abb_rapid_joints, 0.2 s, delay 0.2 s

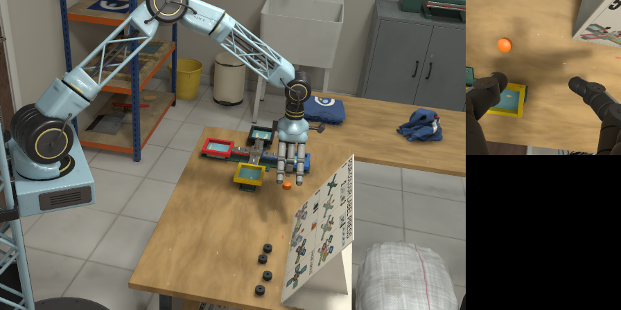R joints -15 46 -35 87 31 56 89, 811 -90 161, 2 0 -100, -45 -89 -1, 81, tips 0 -60 176, 30 125 157, 0 44 178, -30 124 157. Torso joints 544. Base. Camera -28 -1409 1117, 37 77 -52, 92 -39 7
MoveAbsJ [-15.4,46.5,-35.0,86.6,30.7,55.7,88.6], vmax, fine, tool0;
g_MoveTo 80.8;
Set_thumb [0.0,-59.7,176.2];
Set_index [30.3,124.7,157.0];
Set_middle [0.0,44.4,178.0];
Set_ring [-30.3,124.4,157.2];
Set_torso [543.9];
Set_base [0.0,0.0,0.0];

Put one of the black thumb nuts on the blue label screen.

MoveAbsJ [-8.2,42.0,-33.8,95.4,29.8,51.2,75.4], vmax, fine, tool0;
g_MoveTo 58.9;
Set_thumb [0.0,-44.7,176.3];
Set_index [30.3,124.7,157.3];
Set_middle [0.0,36.1,178.0];
Set_ring [-30.3,124.7,156.9];
